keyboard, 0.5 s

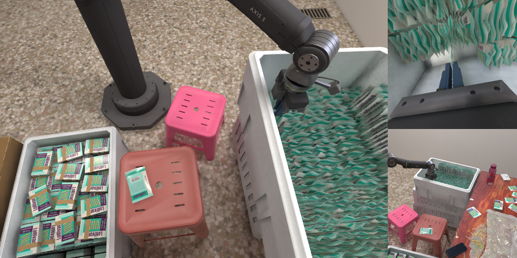R 256 543 354, 0 100 0, 4 0 -100, 5. Camera 1193, 0 88 47, 100 0 0

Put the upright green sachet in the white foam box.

> a1 f35 w1
